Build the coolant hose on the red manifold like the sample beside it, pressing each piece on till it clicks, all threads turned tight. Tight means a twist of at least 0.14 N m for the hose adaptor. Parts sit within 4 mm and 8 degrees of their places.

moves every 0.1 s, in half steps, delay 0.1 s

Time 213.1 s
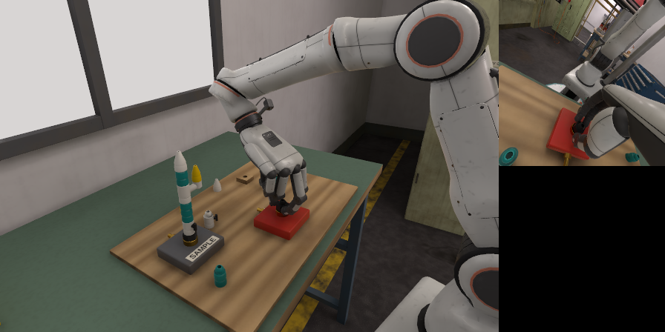C526 R515600404500600500572500430025t520544676i533591678m508590677r486561579l469560572e565508360

R501498498500470500500t501493501i500507500r500497509l501497507
R501498498500444500500t501494501i501505500r500499507l501498505
R502498497500422500500m501501501r500499504l501498507
R502498497500408500500t501499500r500497505l501499506
R504498498500400500500r500497505
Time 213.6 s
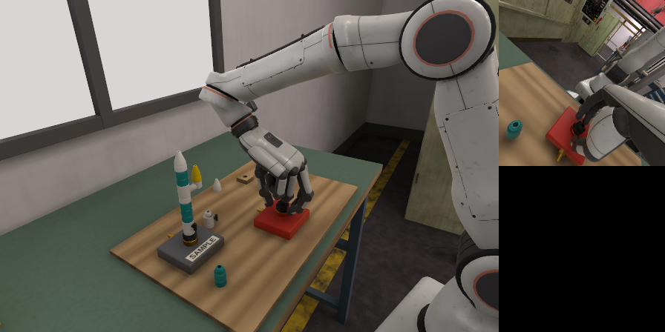C526 R515600403499600499596500473041t521536677i534598678m509597678r486559587l469556580e566506353

R503498500503400500500
R503496500503400500500r500501502l500500501
R502496497500396500500r500501502
R504498498500396500500r500501502
R503498500502402501500
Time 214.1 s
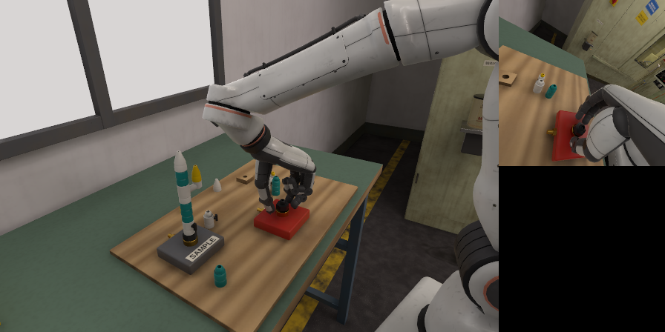C526 R516600403500600499576501565041t521536677i534598678m509597678r486557593l469556584e585500339

R503496500502408501500
R504496498502420501500t500505500i500495500m500494500
R504498498500440503500t500510500i500490500m500489500
R503500500500462503500t500502500i500499500m500499500
R502498501500482503500t500506499i499497500m500497499r500500498l501500499
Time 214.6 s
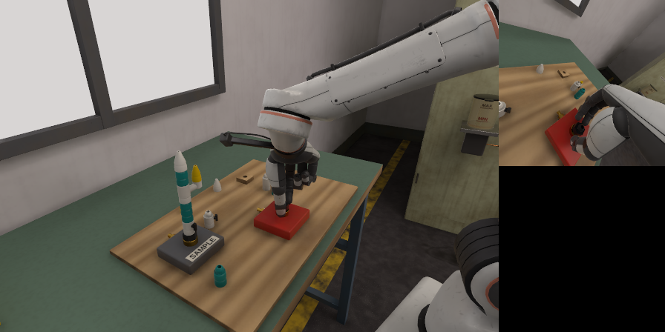C526 R516600403501600500513500599027t521542677i534591678m509590678r486557594l469556584e606500331

Rt500502500i500496500m500497500r500500501l501499501
R502498501502502501500t500503500i500495500r500500501
Rt500499500i500499500m499500500
Rt500504499i499500500m500499499r500500498l500500499
Ri499499499r500500496l501500496
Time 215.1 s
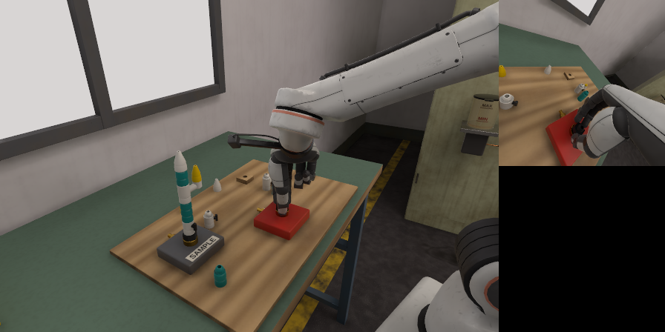C526 R516600403500600500509500600025t521542677i534589678m509588678r486557594l470555585e607500330

Ri500499499r500500496
Rt500505499i500498499m500497499r500500496l501501496
R500500500500510500500t501507499i500497500r500500496l501501496
R500500500500530500500t501508498m499496499r500500496
R499500502500554500500t501509498r500501496l500501497
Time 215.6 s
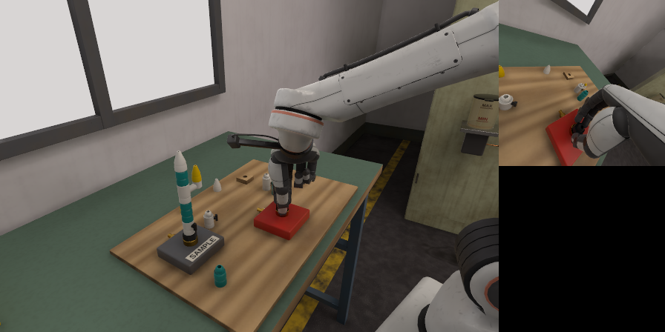C526 R516600403500600500515500599022t521544676i533588678m509587678r486557588l471556579e604500332

R500500503500576500500t502509498i499496499r499501496l500501497
R499500502500592500500t502511497m500496498r499501496l500501497
R499500502498602499500i499496498r499501496l500501497
R499500504498602499500t502512497i500494498m500495498
R499500504498604499500r500502498l500501498
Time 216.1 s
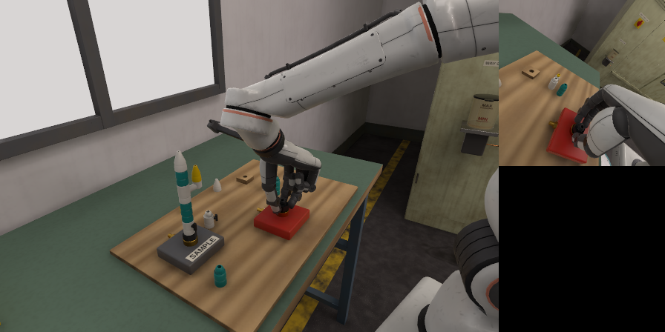C526 R516600403499600501582501558020t520546676i533587678m508586677r486558582l469558574e579501342

R500500503498604499500t503512497
R500500503498604499500t504512497r500502499l500501499
R500500503498598499500
R500500503497592500500t504511497r499502499
R500500503499580502500t502506499i499496499m500497499r500501500
